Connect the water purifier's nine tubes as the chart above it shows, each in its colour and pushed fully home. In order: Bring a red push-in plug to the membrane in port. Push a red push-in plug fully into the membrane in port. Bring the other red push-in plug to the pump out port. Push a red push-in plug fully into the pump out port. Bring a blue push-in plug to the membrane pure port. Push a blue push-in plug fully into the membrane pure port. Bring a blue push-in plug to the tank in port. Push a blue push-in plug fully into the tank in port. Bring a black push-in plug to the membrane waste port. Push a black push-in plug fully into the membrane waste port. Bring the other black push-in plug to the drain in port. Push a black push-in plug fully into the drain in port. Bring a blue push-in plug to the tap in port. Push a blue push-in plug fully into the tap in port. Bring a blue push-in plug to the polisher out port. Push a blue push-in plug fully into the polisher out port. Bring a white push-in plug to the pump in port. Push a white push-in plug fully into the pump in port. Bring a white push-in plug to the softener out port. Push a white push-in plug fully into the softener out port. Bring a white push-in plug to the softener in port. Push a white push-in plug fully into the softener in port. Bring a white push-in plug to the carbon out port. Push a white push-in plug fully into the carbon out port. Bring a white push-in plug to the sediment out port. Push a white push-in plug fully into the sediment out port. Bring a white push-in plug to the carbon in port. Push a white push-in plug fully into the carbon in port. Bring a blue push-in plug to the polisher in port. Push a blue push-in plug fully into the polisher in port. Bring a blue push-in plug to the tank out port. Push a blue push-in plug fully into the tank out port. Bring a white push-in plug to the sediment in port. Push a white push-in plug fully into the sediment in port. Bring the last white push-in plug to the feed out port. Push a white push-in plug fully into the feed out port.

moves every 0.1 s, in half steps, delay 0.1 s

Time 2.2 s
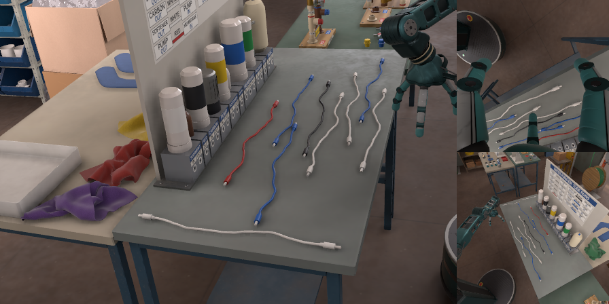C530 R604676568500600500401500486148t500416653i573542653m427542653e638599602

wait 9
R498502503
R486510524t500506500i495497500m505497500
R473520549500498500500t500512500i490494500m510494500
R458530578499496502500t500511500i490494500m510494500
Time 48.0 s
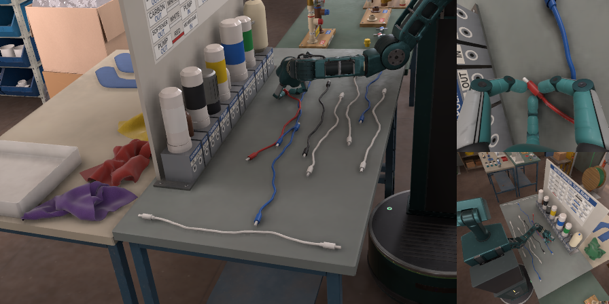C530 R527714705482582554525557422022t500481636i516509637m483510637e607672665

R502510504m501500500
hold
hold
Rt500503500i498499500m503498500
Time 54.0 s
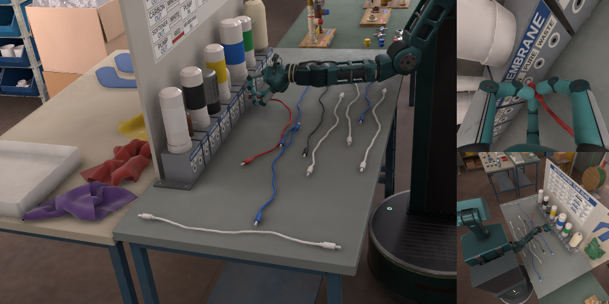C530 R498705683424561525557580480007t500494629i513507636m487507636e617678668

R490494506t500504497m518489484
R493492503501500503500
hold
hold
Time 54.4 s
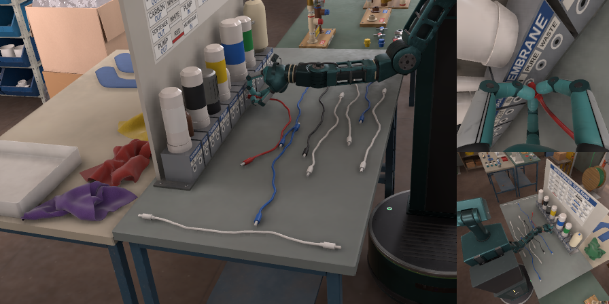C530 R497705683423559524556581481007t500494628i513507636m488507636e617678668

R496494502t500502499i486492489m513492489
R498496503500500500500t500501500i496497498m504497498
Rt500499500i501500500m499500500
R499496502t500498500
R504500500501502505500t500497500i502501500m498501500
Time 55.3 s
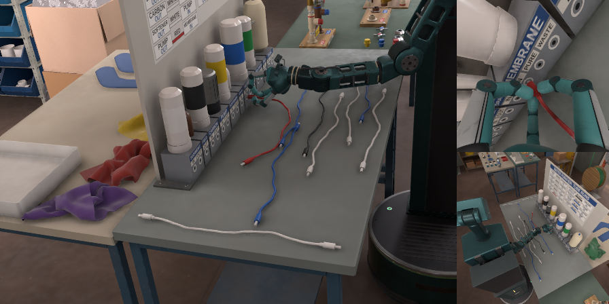C530 R499705683421555527552584482012t500491628i515509637m485509637e619679668

Rt500497503
Rt500495506
Rt500494506
Rt500497506i497498500m502499501
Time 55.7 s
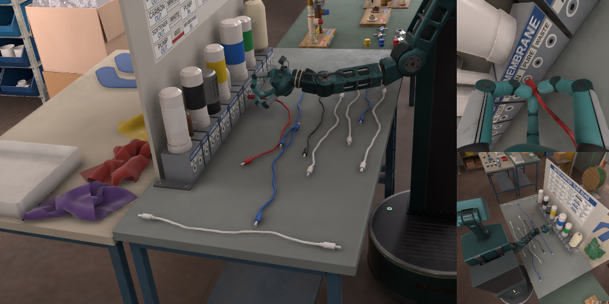C530 R500705682418550529547587483014t500489630i515509637m485509636e621680667

Rt500502503i495497500m504498501
hold
Rt500505500i495497500m505497500
Rt500502499i497498498m503498498
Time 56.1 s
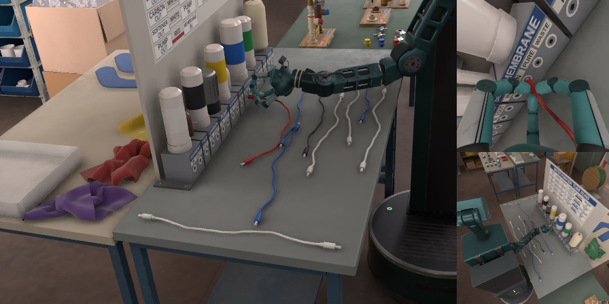C530 R500705682418550529547587483011t500487637i511507637m487507637e621680667

Rt500503498i494497496m506497496
Rt500503498i494496496m506496496
Rt500502499
R497500501
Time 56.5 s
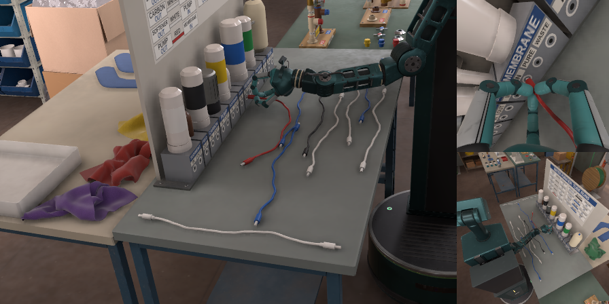C530 R500705682418550529547587483006t500492635i510506637m488507637e621680667

R493500503
R488498505
R484498507
R482500508
R478500510
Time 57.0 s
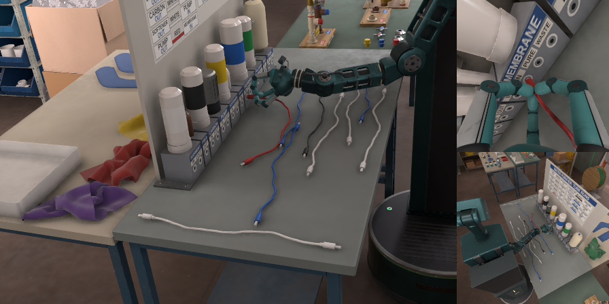C530 R500705682418550529547587483006t500492635i511506636m488507637e620679667

R476498509
R482500508
hold
hold
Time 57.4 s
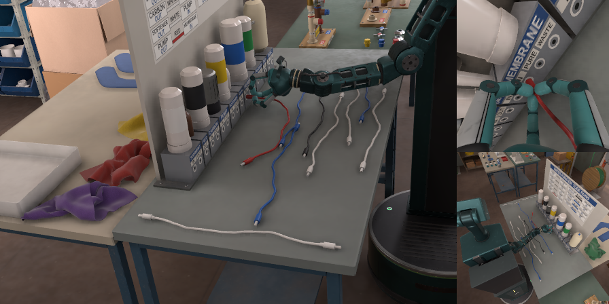C530 R499705683418550529547587483007t500491634i511506636m488507636e618679667

R502492501
R523484493497502501500t500498501i497498499m504498498
R541470485491504504500t500493502i502501499m499501499
R553456481482506508500t500490502i506503499m496502498
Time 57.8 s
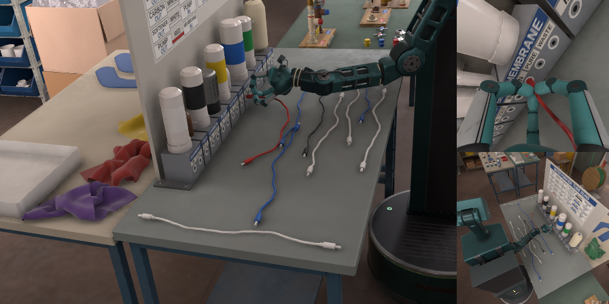C530 R500704682419550529547586482006t500492635i510506637m488507638e621680667

R540454484465510512500
R511464493449516516500
R490476497440520518500t500498500
R485480498439520520500
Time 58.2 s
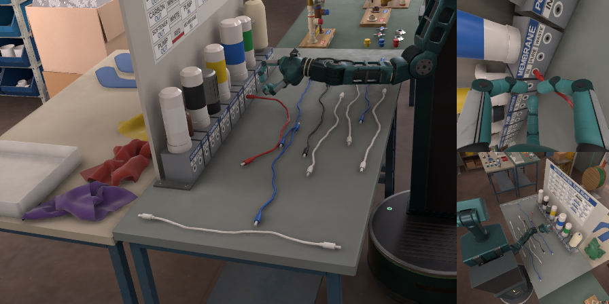C530 R508695679416550523537583458019t500482637i515509636m485509636e628683666

R488480500439520520500
R493480500439522520500
R494482499439522520500
R492486498439520517500
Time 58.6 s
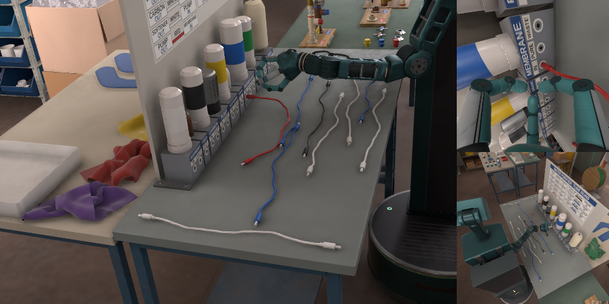C530 R505691679412545514517558421021t500481636i516509637m484509636e624681665

R490488497439520517500
R491488495440522518500
R492488493440524518500
R494488494440524515500
